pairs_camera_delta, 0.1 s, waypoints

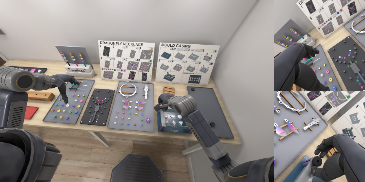R 157 95 656, 0 61 80, -18 -78 60, 28, tips 15 25 125, 24 68 125, 6 69 125, -10 41 63, -21 39 58. L -333 3 545, 0 61 79, -9 79 -61, 96, tips 15 12 123, 21 -106 124, 4 -106 125, -13 -107 122, -28 -104 102. Base. Camera 664, 0 -61 -79

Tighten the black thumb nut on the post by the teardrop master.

R: position x=+1 y=+1 z=+0 rotation rx=-0.1 ry=-16.5 rz=-20.8 grip=+1 thumb thumb_x=+0 thumb_y=+0 thumb_z=+0 index index_x=+0 index_y=+1 index_z=+0 middle middle_x=+0 middle_y=+0 middle_z=+0 ring ring_x=+0 ring_y=+0 ring_z=+1 little little_x=+1 little_y=-1 little_z=+0 | L: position x=+1 y=-1 z=+0 rotation rx=+0.0 ry=-0.1 rz=+0.0 | base forward=+0 left=+0 turn_left=+0.0
